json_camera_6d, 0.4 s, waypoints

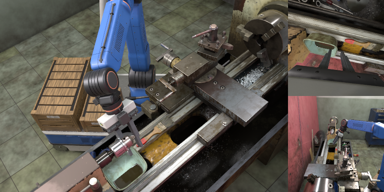R -35 184 1022, 37 83 42, 73 -54 42, 38. Camera 1187, -9 -64 -76
{"arm": {"position": [-0.035, 0.184, 1.022], "rotation": [-0.577, -0.152, 0.803, 0.731, -0.536, 0.423], "gripper": 0.038}}

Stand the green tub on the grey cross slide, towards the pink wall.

{"arm": {"position": [-0.024, 0.211, 1.036], "rotation": [-0.577, -0.151, 0.802, 0.730, -0.535, 0.425], "gripper": 0.038}}
